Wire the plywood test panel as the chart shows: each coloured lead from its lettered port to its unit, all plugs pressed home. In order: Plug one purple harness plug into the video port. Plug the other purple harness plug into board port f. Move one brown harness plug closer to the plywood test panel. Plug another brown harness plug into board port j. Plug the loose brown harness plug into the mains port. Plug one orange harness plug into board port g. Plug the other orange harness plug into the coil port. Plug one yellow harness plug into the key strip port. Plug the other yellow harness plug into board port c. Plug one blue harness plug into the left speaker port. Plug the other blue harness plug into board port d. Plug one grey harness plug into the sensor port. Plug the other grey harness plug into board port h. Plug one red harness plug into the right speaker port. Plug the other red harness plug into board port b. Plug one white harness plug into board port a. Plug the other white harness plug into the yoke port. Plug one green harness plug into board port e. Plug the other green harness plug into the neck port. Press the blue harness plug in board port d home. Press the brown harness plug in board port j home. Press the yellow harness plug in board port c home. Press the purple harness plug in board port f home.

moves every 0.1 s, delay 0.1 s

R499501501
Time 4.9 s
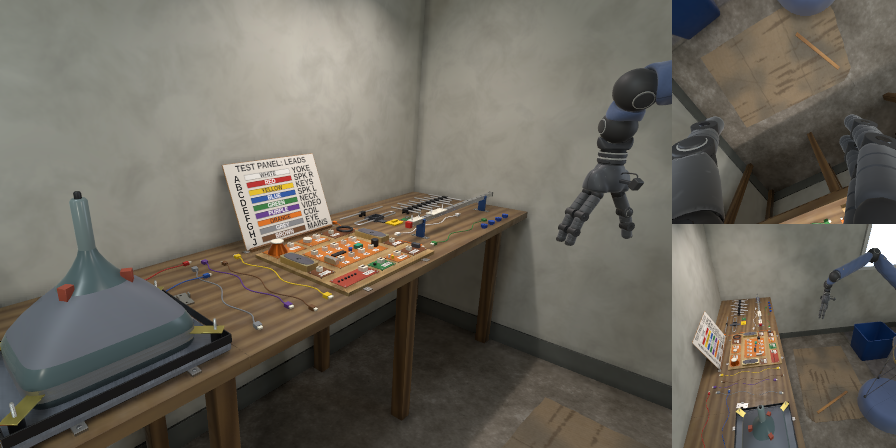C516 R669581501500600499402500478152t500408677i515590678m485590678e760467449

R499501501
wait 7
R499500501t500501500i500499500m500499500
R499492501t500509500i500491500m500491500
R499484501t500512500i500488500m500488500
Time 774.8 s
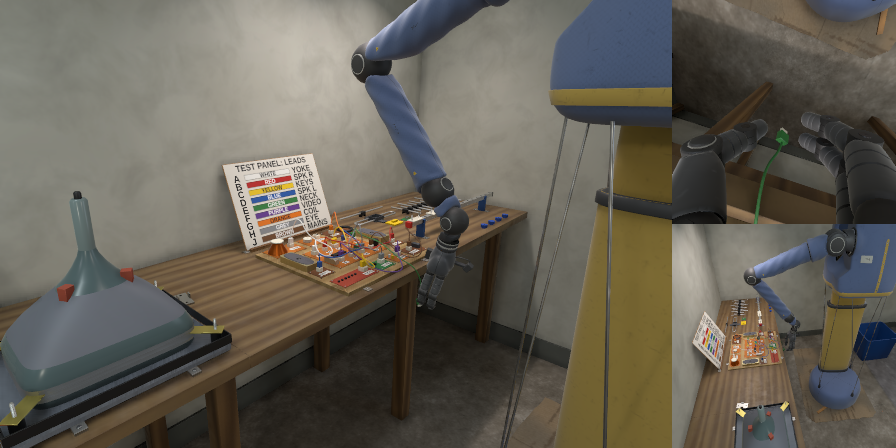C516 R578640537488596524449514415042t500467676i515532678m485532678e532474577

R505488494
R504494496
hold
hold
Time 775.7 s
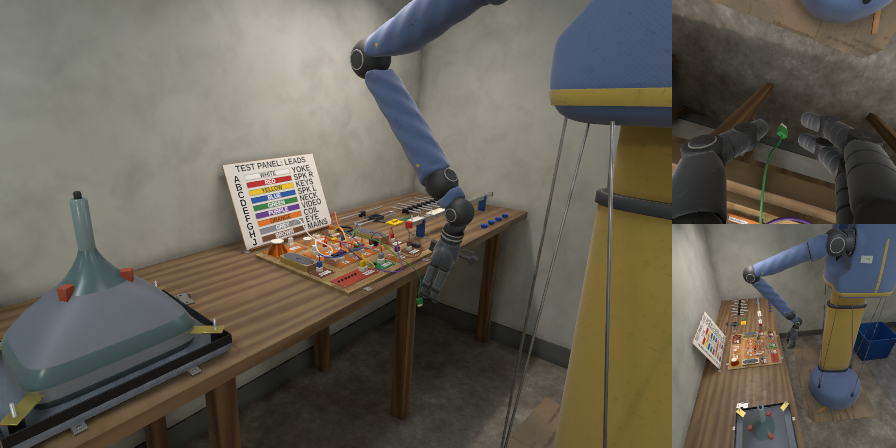C516 R579634535487596524444513418037t500469676i515530677m485529678e532471579

R500470501499521510500t500498501
R499467501499524512500
R500468502498522512500
R499474502498518510500
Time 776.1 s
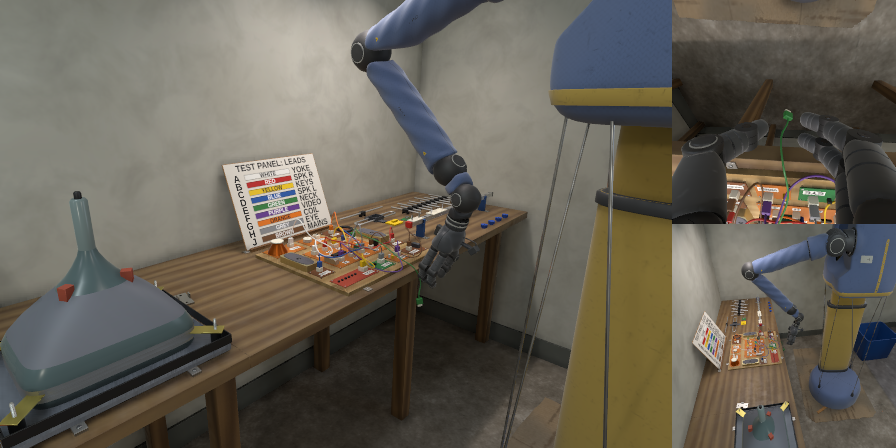C516 R579622536481594527420502439040t500468677i515530678m485531678e532465582

R499481502499513507500
R499489502500508505500
R500495501500504503500
hold
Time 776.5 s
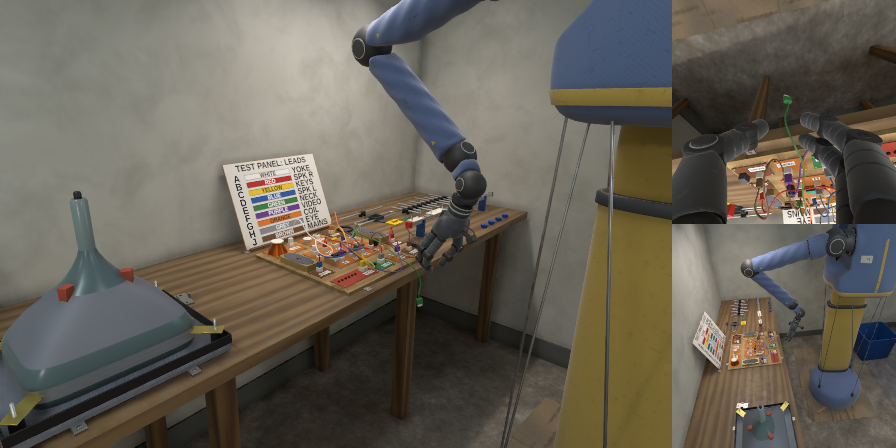C516 R578614537478593530412494454040t500468677i515530678m485531678e532463583

hold
hold
R501506500500497502500
R501512501501495503500t500503500i500498500m500497500
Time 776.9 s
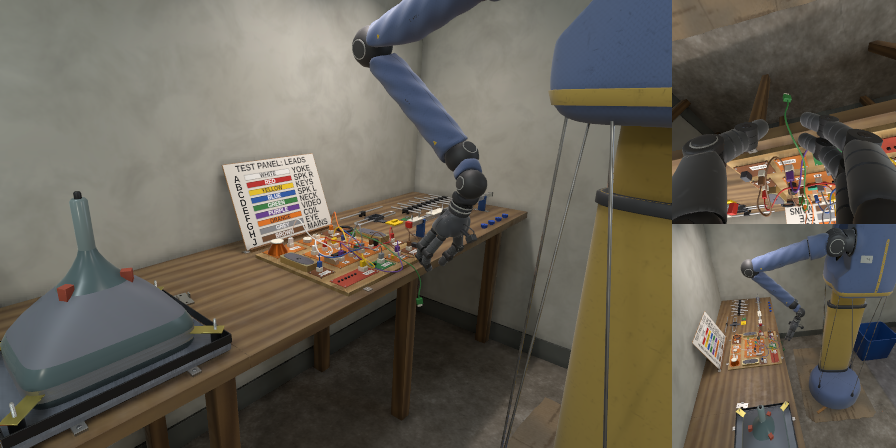C516 R578614537477593530412493454040t500468677i515530678m485531678e533465583

R502520502502492504500t500503499m500498500e510533493
R501525504503489505500t500502500m500498500
R500530505503487506500t500504499i500498499m500498499
R497536507504486507500t500501500i500499500m500499500
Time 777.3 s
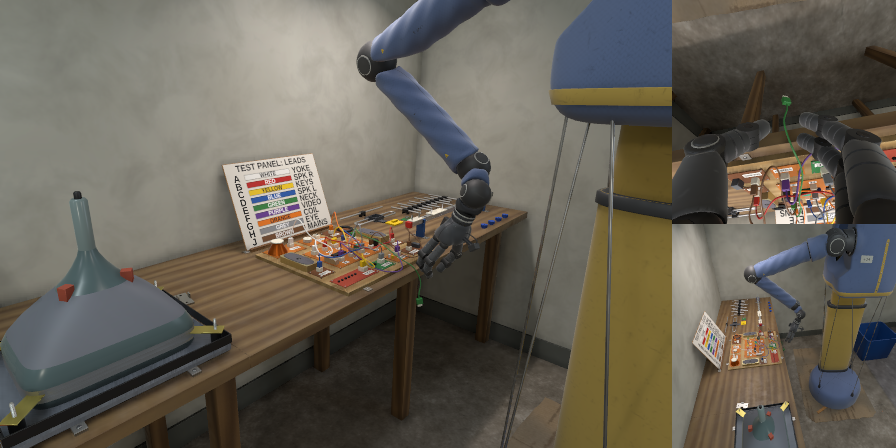C516 R578623539469591529419490443035t500470676i515529678m485529678e539480579

R495537508504487507500t500499500
R493531507503490505500i500500501
R492522505502495503500
R492514503501498502500
